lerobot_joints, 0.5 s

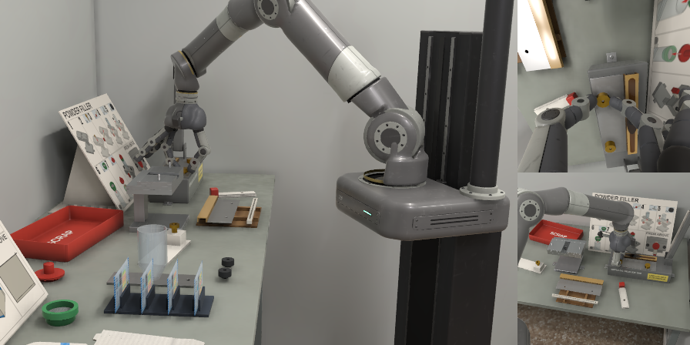R joints 38 39 -27 86 3 68 -57, 410 -524 98, 5 -3 -100, 84 -54 6, 20, tips 0 -24 175, 30 123 158, 0 20 177, -30 122 159. Torso joints 691. Base. Camera 818 1273 493, -32 -92 -22, -94 33 2
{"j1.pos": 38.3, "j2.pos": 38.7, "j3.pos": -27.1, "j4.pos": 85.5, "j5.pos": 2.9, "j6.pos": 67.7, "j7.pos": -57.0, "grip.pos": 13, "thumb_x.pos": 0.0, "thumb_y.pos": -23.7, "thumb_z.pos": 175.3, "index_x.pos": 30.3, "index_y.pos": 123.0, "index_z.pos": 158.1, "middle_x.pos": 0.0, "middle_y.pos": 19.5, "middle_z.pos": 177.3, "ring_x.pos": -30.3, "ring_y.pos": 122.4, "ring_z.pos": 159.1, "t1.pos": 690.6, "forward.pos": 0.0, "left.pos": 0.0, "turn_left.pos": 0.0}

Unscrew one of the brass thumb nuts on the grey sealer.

{"j1.pos": 47.7, "j2.pos": 38.1, "j3.pos": -14.5, "j4.pos": 83.2, "j5.pos": -5.5, "j6.pos": 69.8, "j7.pos": -105.0, "grip.pos": 2, "thumb_x.pos": 0.0, "thumb_y.pos": -12.4, "thumb_z.pos": 171.4, "index_x.pos": 30.3, "index_y.pos": 107.2, "index_z.pos": 168.9, "middle_x.pos": 0.0, "middle_y.pos": 3.3, "middle_z.pos": 171.9, "ring_x.pos": -30.3, "ring_y.pos": 108.0, "ring_z.pos": 170.4, "t1.pos": 690.6, "forward.pos": 0.0, "left.pos": 0.0, "turn_left.pos": 0.0}
